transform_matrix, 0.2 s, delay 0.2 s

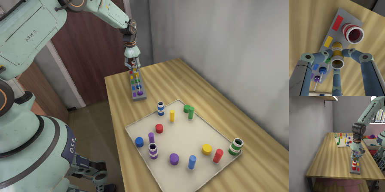R 468 417 84, 0 1 -100, 98 -18 0, 25, tips 0 -19 146, 18 11 146, -19 11 146. Base. Camera 328 -394 551, 16 74 -66, 95 -30 -11
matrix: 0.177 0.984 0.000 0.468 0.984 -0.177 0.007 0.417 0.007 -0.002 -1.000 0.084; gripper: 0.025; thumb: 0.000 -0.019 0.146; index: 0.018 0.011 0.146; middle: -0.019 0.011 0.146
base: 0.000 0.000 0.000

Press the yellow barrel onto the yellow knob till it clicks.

matrix: 0.177 0.984 0.000 0.468 0.984 -0.177 0.006 0.417 0.006 -0.002 -1.000 0.077; gripper: 0.031; thumb: 0.000 -0.023 0.147; index: 0.021 0.013 0.147; middle: -0.022 0.013 0.146
